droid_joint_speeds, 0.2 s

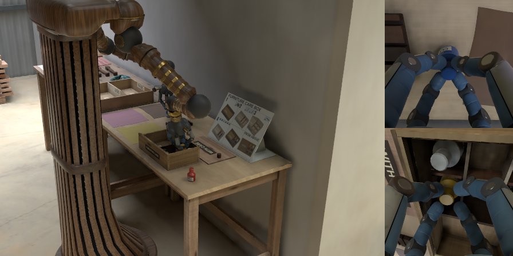R joints 67 60 -138 127 21 -67 -51, 429 -149 933, 27 14 -95, -69 72 -9, 29, tips 0 -24 178, 24 -1 178, 0 24 179, -25 0 179. L joints 61 62 -106 82 63 -72 -15, 667 401 931, 0 0 -100, -71 71 0, 19, tips 0 19 179, 19 0 179, 0 -19 179, -19 0 179. Torso joints 599. Base. Camera -843 -2199 2045, 50 77 -39, 84 -54 1

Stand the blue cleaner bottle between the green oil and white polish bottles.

[0.00, 0.03, 0.04, 0.06, 0.04, -0.04, 0.00, 0.85, 0.000, 0.000, 0.000, 0.000, 0.000, 0.000, 0.000, 0.000, 0.000, 0.000, 0.000, 0.000, 0.02, 0.10, -0.02, 0.12, 0.07, -0.04, 0.07, 0.98, 0.000, 0.000, 0.000, 0.000, 0.000, 0.000, 0.000, 0.000, 0.000, 0.000, 0.000, 0.000, -0.005, 0.000, 0.000, 0.00]
